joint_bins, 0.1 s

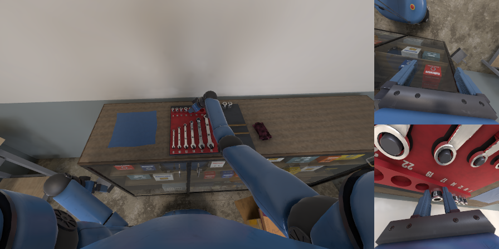R joints -6 43 49 23 -67 -44, 760 -66 1045, 39 41 -82, -72 70 0, 31. L joints 54 -8 123 6 -111 -52, 278 449 1003, 12 0 -99, 0 100 0, 94. Torso joints 825. Base. Camera 105 -3 1743, 60 -3 -80, -5 -100 0

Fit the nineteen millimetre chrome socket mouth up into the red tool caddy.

128 128 130 128 126 129 111 128 128 128 128 128 128 255 128 128 128 128
